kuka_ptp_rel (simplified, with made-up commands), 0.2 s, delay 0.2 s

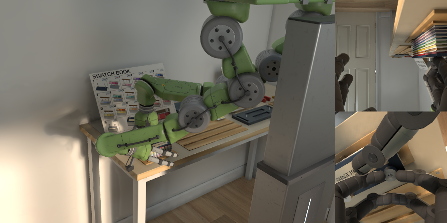R joints -49 34 9 52 139 114 127, 448 206 50, 6 -3 -100, 43 90 0, 13, tips 18 -15 131, 18 14 130, -18 5 129, -18 -5 129. L joints 48 -31 74 27 159 159 -111, 322 214 73, 8 -91 -40, 100 7 3, 126, tips 18 71 147, 18 -72 147, -18 -71 147, -18 71 147. Torso joints 773. Base. Camera -591 863 711, 74 -55 -39, -58 -82 4

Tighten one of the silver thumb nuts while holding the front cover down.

R: PTP_REL {A1 0.01, A2 -0.06, A3 -0.22, A4 0.44, A5 -0.58, A6 0.92, A7 6.64}
R: GRIP(0.0)
L: GRIP(112.5)
